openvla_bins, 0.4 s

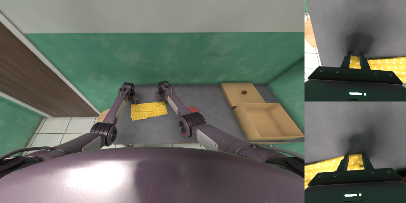R 81 1 891, 0 53 85, 100 -1 0, 41. L -166 12 884, 0 53 85, 100 0 0, 27. Base. Head 0 58. Camera 771, 0 -53 -85

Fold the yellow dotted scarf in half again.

127 124 131 131 128 128 96 128 128 128 128 128 128 63 128 128 128 128 128
